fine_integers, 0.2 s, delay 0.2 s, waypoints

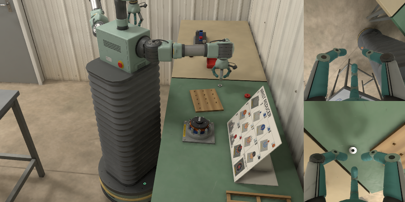R 509 -376 924, 0 0 -100, -88 48 0, 37, tips 0 -27 133, 23 13 132, -23 13 133. L 355 251 1195, 0 0 -100, 22 -97 0, 45, tips 0 31 147, 27 -15 147, -27 -15 147. Base. Camera -998 -1204 1965, 58 57 -59, 68 -73 -4
50867,-37617,92428,15936,-27009,22,3686,0,-2669,13264,2282,1293,13247,-2284,1317,13259,35500,25096,119541,31193,3552,19,4550,0,3074,14694,2660,-1543,14714,-2674,-1517,14688,0,0,0

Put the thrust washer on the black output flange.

51178,-37517,90782,15888,-27075,25,3770,0,-2625,13273,2305,1313,13261,-2277,1305,13267,35465,25026,119569,31171,3549,46,4528,0,3082,14693,2665,-1556,14708,-2675,-1456,14679,1,2,1
